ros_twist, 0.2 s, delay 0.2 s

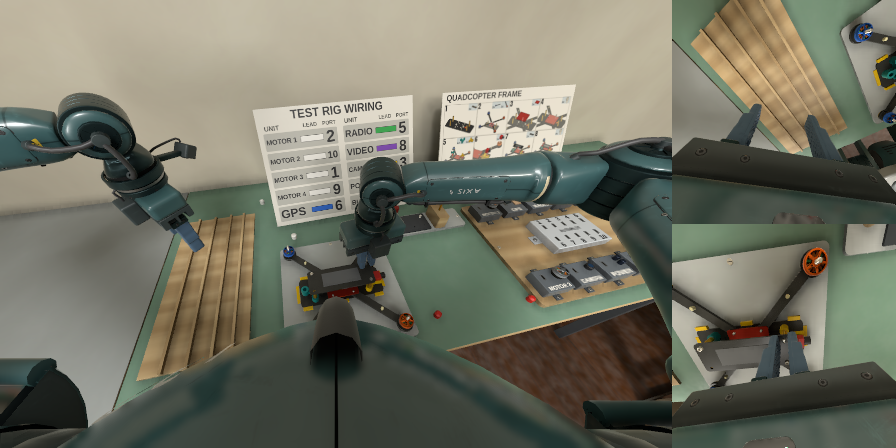R 375 -65 64, 0 0 -100, 32 -95 0, 12. L 377 286 149, 1 0 -100, -59 -81 -1, 62. Base. Head 0 48. Camera 108 0 479, 67 0 -74, 0 -100 0

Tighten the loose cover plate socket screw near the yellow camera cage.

right_twist: {linear: {x: 0.000, y: 0.000, z: 0.000}, angular: {x: 0.01, y: 0.00, z: 0.98}}
right_gripper: {position: 0.000}
left_twist: {linear: {x: 0.000, y: 0.000, z: 0.000}, angular: {x: 0.00, y: 0.00, z: 0.00}}
left_gripper: {position: 0.062}
cmd_vel: {linear: {x: 0.000, y: 0.000}, angular: {z: 0.00}}
head: {pan: 0.00, tilt: 0.00}
